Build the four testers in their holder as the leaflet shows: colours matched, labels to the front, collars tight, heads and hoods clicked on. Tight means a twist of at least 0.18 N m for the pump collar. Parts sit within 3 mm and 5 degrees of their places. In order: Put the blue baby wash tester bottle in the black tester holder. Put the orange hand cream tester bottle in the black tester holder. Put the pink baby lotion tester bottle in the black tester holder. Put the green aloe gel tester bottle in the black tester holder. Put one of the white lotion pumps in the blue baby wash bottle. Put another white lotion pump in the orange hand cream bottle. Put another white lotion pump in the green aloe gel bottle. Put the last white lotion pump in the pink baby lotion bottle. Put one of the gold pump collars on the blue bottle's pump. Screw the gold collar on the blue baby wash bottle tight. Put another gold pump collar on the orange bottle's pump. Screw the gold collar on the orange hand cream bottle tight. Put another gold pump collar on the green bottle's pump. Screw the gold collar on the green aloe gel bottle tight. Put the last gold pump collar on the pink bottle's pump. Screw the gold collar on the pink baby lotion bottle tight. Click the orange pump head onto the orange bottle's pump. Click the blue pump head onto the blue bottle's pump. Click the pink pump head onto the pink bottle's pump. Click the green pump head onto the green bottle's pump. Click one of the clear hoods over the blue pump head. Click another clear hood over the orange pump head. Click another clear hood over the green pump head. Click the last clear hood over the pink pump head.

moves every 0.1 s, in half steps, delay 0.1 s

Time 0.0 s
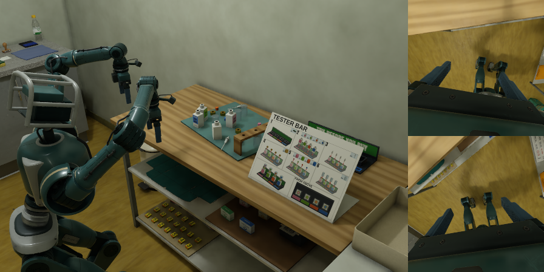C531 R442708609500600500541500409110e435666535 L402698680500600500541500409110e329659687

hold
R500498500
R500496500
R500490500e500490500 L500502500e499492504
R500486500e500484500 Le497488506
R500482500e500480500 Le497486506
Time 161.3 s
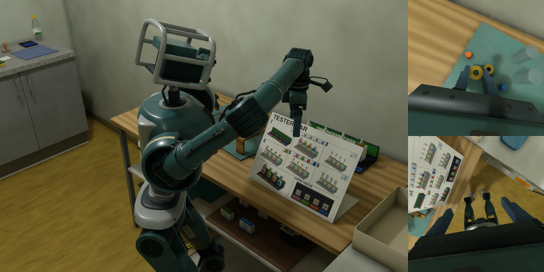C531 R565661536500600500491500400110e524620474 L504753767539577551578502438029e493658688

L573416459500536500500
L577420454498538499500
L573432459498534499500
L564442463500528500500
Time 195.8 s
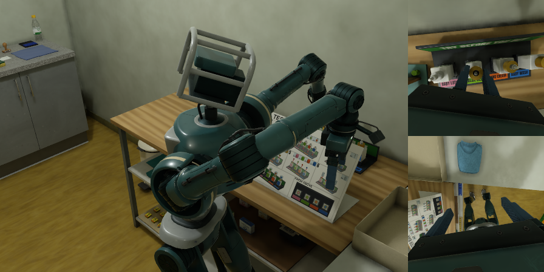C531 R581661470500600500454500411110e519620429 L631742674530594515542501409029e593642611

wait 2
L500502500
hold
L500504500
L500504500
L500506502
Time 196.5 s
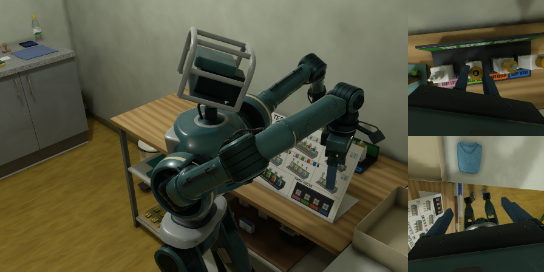C531 R581661470500600500454500411110e519620429 L631743674530594515542501409029e593643611

L500506502
L498506500
L500504500
L500504500
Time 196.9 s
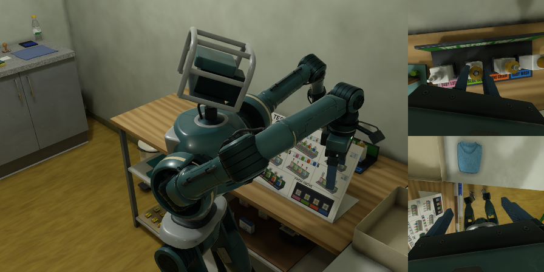C531 R581661470500600500454500411110e519620429 L630744674530594515542502409029e593643612

hold
hold
L500504500
L500508500500504500500
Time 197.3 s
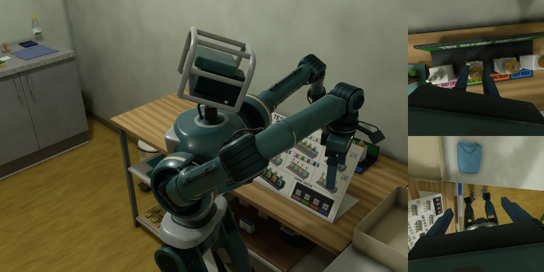C531 R581661470500600500454500411110e519620429 L630744674530594515542501409029e593644612

L500506500500522500500
L502502498500542500500
L502502498500558500500
L500502498500570500500
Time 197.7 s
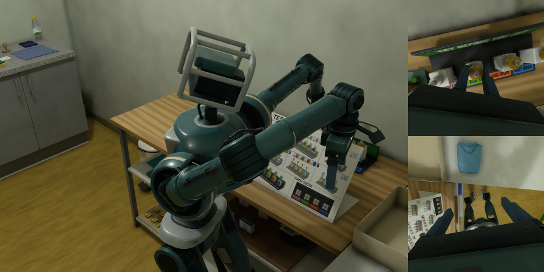C531 R581661470500600500454500411110e519620429 L630745674531594510527502404029e591644615

L500502498498574498500
L500502498498572498500
L500502498500572500500
L500502498500572500500
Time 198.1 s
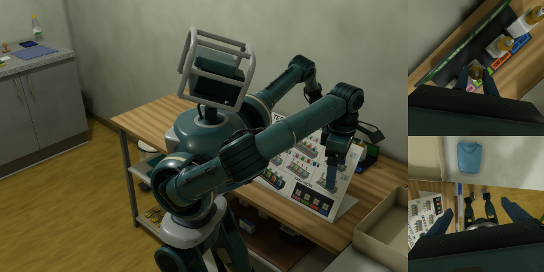C531 R581661470500600500454500411110e519620429 L630745673532594492473501404029e586648624

L500502498500574500500
L500502498500572500500
L500502498500564498500
L498502500500550498512
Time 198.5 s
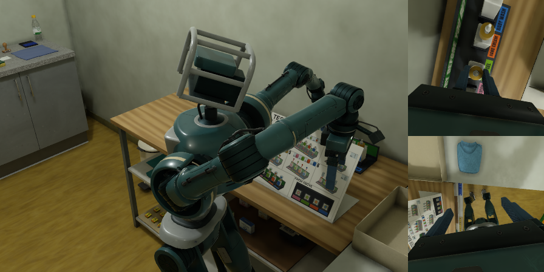C531 R581661470500600500454500411110e519620429 L630745673522595476427500432029e583658630

L500502500500528500500
L500500500500510500500
hold
L502500498502496500500
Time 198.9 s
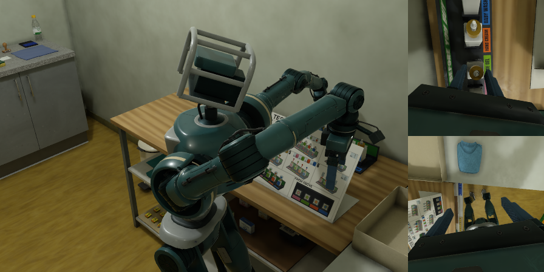C531 R581661470500600500454500411110e519620429 L630746673515595471412499452041e581664632

L502502500515484511500
L500500502530472521500
L500498504538466527500
L498500504534458529500
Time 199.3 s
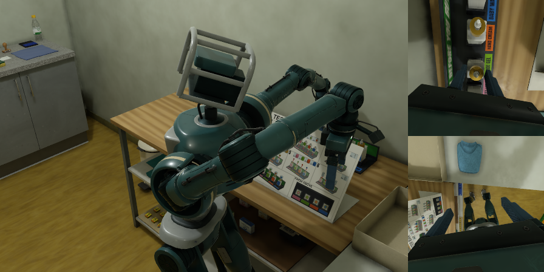C531 R581661470500600500454500411110e519620429 L630746673511598484418499443041e586657627

L498504502518436520500
L500506502505412508500
L498502502500400502500
L500500500500396500500
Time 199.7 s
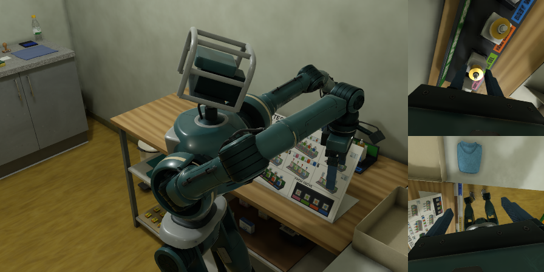C531 R581661470500600500454500411110e519620429 L630746674499600501453500412041e594656617

L500500498500396500500e507506493
L500500500500398500500e498498500
L502498500500398500500
L500498500500396500500e504504496
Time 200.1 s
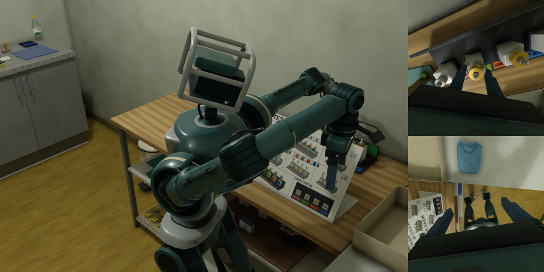C531 R581661470500600500454500411110e519620429 L630746674499600501529502404041e596657615

L500500500500398500500e500500498
L500502500500398500500e498500504
L500500502500398500500
L500500500500398500500e500500502
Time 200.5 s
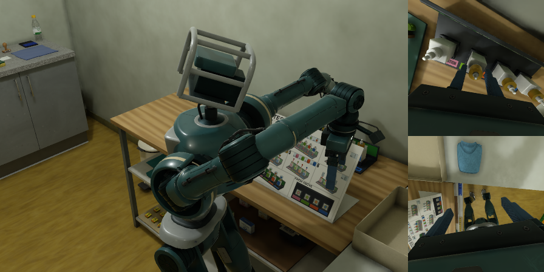C531 R581661470500600500454500411110e519620429 L630746674499600501588502452041e596658615

L500500500500396500500
L500500500500396500500
L500500500500398500500
L500500500500400500500
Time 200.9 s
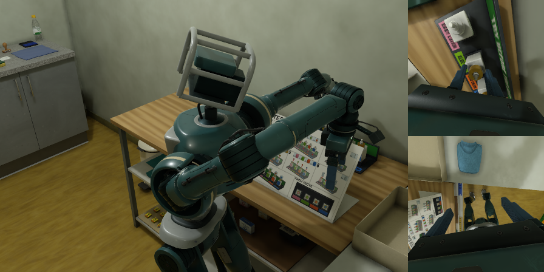C531 R581661470500600500454500411110e519620429 L630746674499600501596501528041e596659614

L500500500500410500500
L500500500500426500500
L500500500500456500500
hold
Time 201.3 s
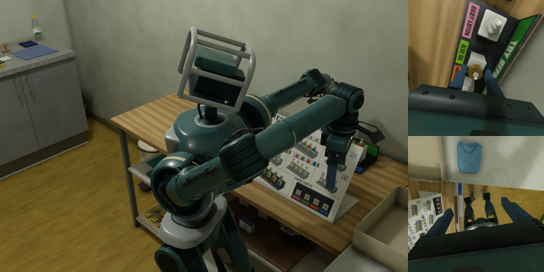C531 R581661470500600500454500411110e519620429 L630746674499600501558500581041e596659614

hold
hold
L500500500500500500460
hold
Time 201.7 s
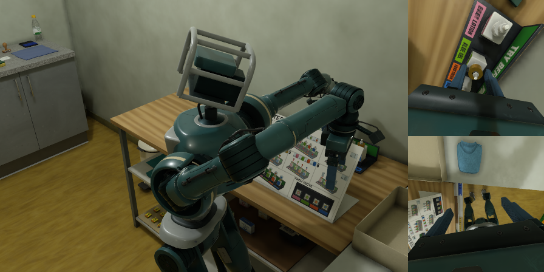C531 R581661470500600500454500411110e519620429 L630746674499600501553500585041e596659614

hold
hold
hold
hold
L500500500500518500500e493494509
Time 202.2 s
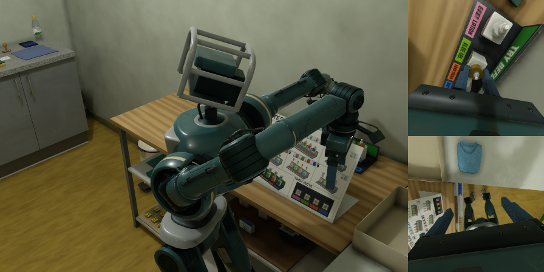C531 R581661470500600500454500411110e519620429 L630746674499600501553500585029e596659614

L500502500500548500500
L500502500500574500500
L500502500500592500500
L500502502500602500500
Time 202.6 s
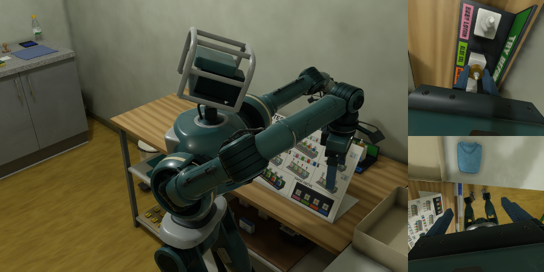C531 R581661470500600500454500411110e519620429 L630746674499600501577500563029e595657616

L500502502500608500500
L500500500500608500500
L500500500500606500500
L500502500500606500500
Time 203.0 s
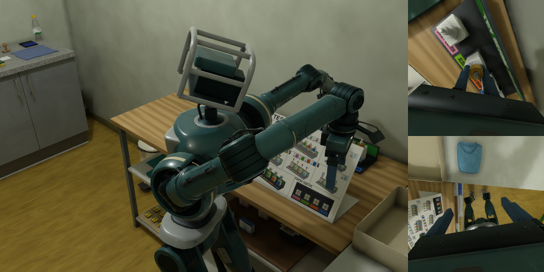C531 R581661470500600500454500411110e519620429 L630746674499600501599501490029e593655619

L500502500500606500500e500500500
L502500500500606500500e504502494
L502500500500608500500e502500496
L500502500500608500500e500500500
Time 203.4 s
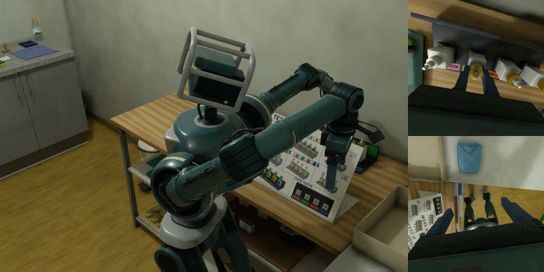C531 R581661470500600500454500411110e519620429 L630746674498600501562502422029e592655620

L500502500500608500500e498498502
L500502500500608498500e500498502
L500502500500606500500e502500498
L502500500500606500500e500500500
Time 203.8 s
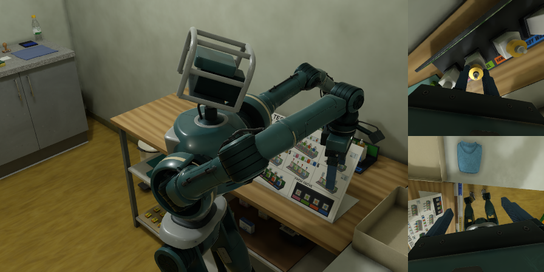C531 R581661470500600500454500411110e519620429 L630746674499600501485501401029e591655620

L502500500500608500500e500500502
L502502500500608500500e500500500
L500502500500608498500e502500500
L500502500498600498500e502502498
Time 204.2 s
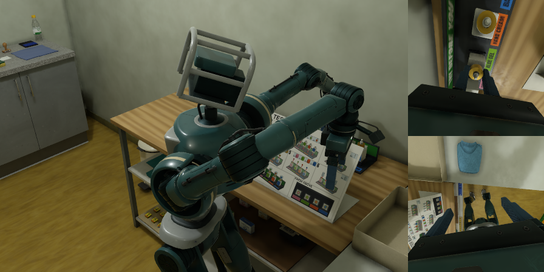C531 R581661470500600500454500411110e519620429 L630746674498600501418500442029e592655620

L502500500500586500500
L502500500500562500512
hold
L500500500500506498500
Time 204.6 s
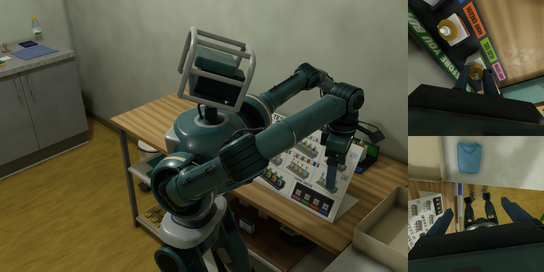C531 R581661470500600500454500411110e519620429 L630746674499600501400499502031e591655620

hold
L500500500500484500500
L500500500500454502500
L500500502500426502500
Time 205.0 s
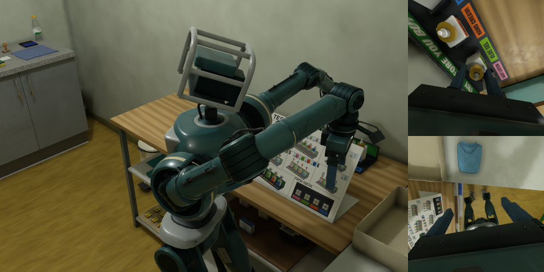C531 R581661470500600500454500411110e519620429 L630746674500600501400500500041e591654620

L500500500500408500500
L500500500500398500500
L498502500500396500500
L500502500500394500500
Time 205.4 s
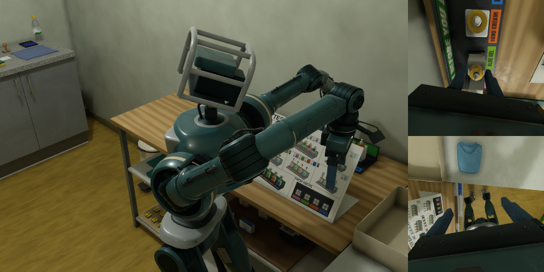C531 R581661470500600500454500411110e519620429 L630746674499600501421500439041e594656617

L500500500500394500500
L500498500500396500500e507506493
L500500500500396500500e502502498
L500500500500396502500
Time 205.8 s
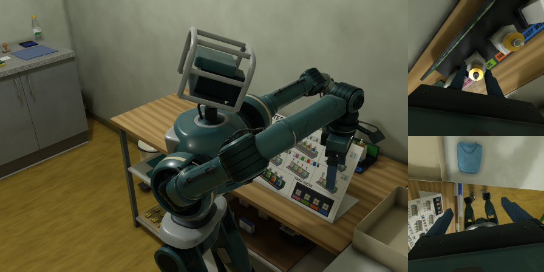C531 R581661470500600500454500411110e519620429 L630746674499600501488501401041e596658615

L500500500500396502500
L500500500500394500500
L500500500500396500500
L500500500500394500500
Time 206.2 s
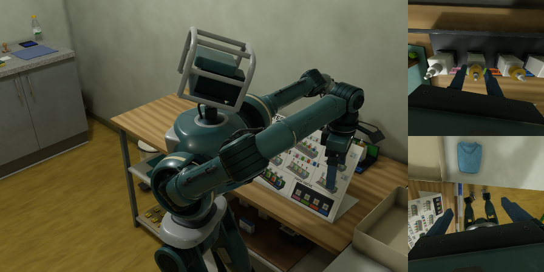C531 R581661470500600500454500411110e519620429 L630746674498600501562502422041e596659614

L500500500500396500500
L500500500500396500500
L500500500500394500500
L500500500500394502500
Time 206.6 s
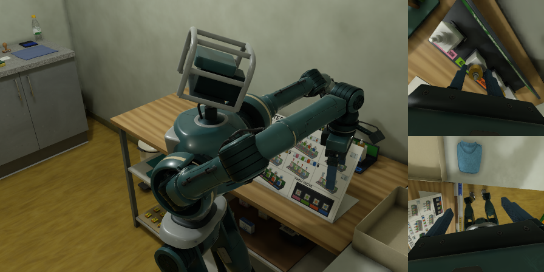C531 R581661470500600500454500411110e519620429 L630746674499600500599501490041e596659615

L500500500500396502500
L500500500502402500500
L500500500502414500500
L500500500500440500500
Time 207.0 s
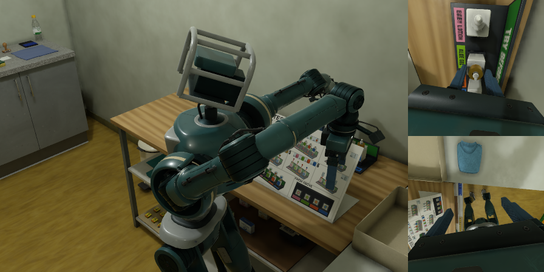C531 R581661470500600500454500411110e519620429 L630746674499600501578501562041e596659615

L500500502500472500500
hold
hold
hold
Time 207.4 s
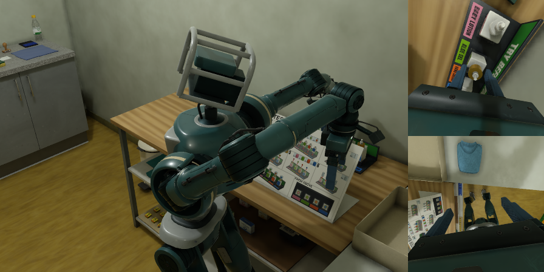C531 R581661470500600500454500411110e519620429 L630746674499600501558500581041e596659615

L500500500500500500460
hold
hold
hold
hold
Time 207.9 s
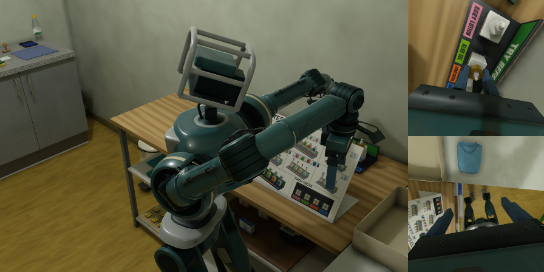C531 R581661470500600500454500411110e519620429 L630746674499600501558500581029e596659615

hold
L500502500500518500500
L500502500500546500500
L500502500498574500500e487492515
L500502500498592500500
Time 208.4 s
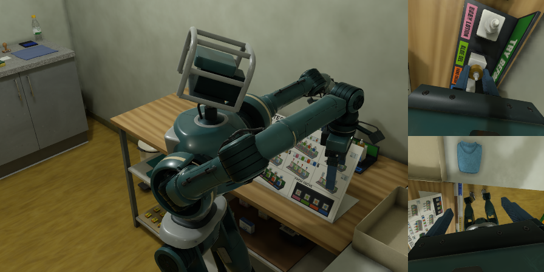C531 R581661470500600500454500411110e519620429 L630746674498600501571500571029e596659615

L500502500498602498500
L500502498500606500500
L500502498500606500500
L500502500498604500500
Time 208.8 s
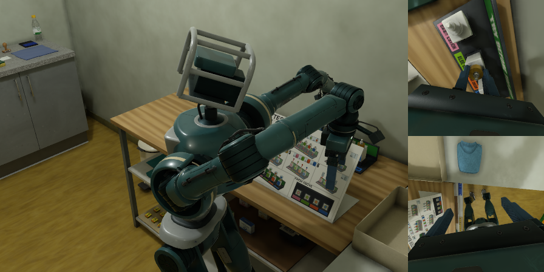C531 R581661470500600500454500411110e519620429 L630746674499600501600501505029e593656618

L500502500498604500500e491498509
L500502500500606500500e500500500
L500502500500604500500e500500500
L500500500500604500500e500498498
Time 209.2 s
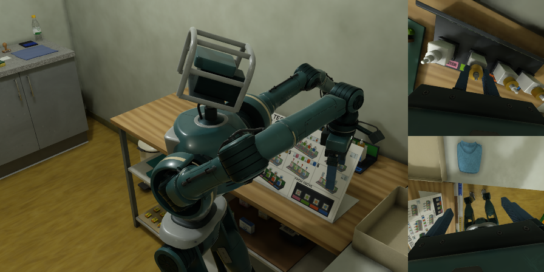C531 R581661470500600500454500411110e519620429 L630747674499600501573502432029e592655620

L500502500500606500500e502500498
L500502500500606500500
L500500500500606500500e500500500
L500502500500604500500e506504495
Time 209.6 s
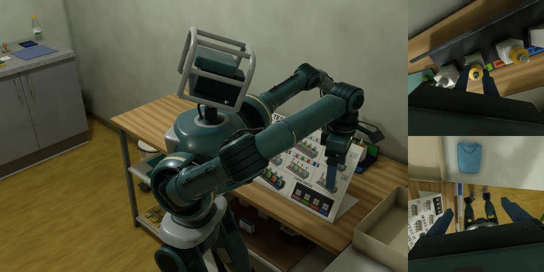C531 R581661470500600500454500411110e519620429 L630747674499600501503501400029e591655620

L500502500500604500500
L500500500500606500500e500500500
L500500502500606500500e502500496
L500500502500606500500e500500500
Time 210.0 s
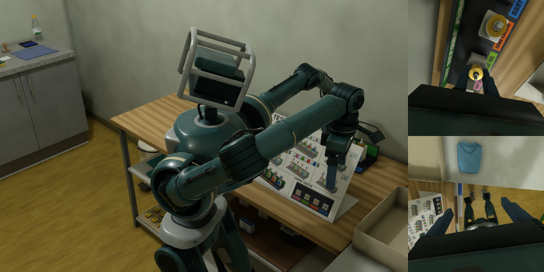C531 R581661470500600500454500411110e519620429 L630747674499600501431500428029e591655620

L500500500500598498500e502500500
L500502500500584498500
L502500500502560500512
L502500500500528500500
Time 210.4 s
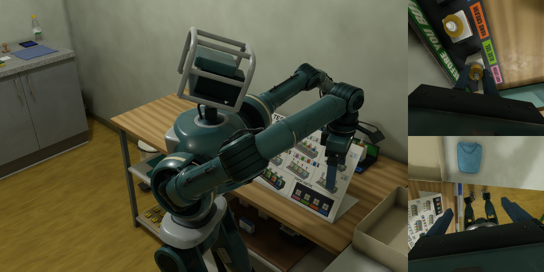C531 R581661470500600500454500411110e519620429 L629747674499600501400499492029e591655620

hold
hold
L500500500500482500500
L500500500500454500500
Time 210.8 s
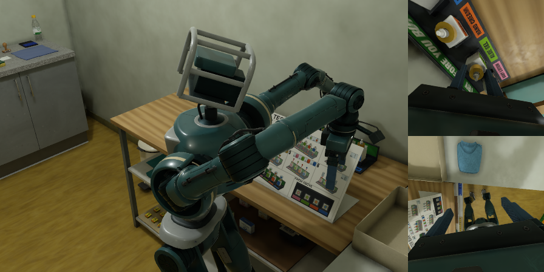C531 R581661470500600500454500411110e519620429 L630747674499600501400499504041e591655621

L500500500500426500500
L500500500500406500500
L500500500502398500500
L500500500500394502500
